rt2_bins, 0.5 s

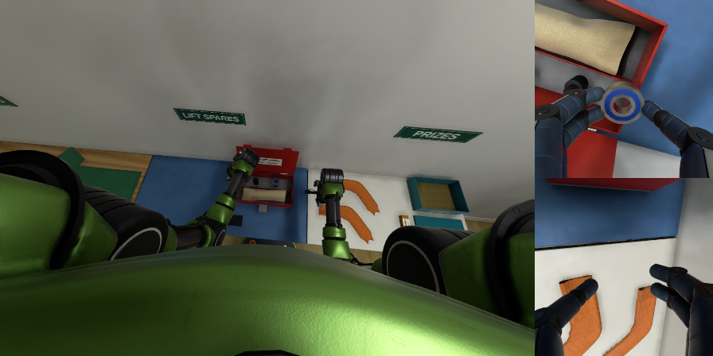R 403 -224 133, 36 -1 -93, 93 7 36, 58, tips 0 -38 145, 12 37 147, -12 37 146. L 436 192 121, 0 1 -100, -26 97 1, 38, tips 0 27 144, 12 -29 146, -12 -27 146. Base. Camera 91 6 1014, 39 4 -92, 10 -100 0

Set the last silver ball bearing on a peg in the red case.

0 128 127 128 128 128 128 139 128 128 128 128 128 128 128 128 128 151 85 112 128 128 128 207 128 128 128 128 128 128 128 128 128 128 128 128
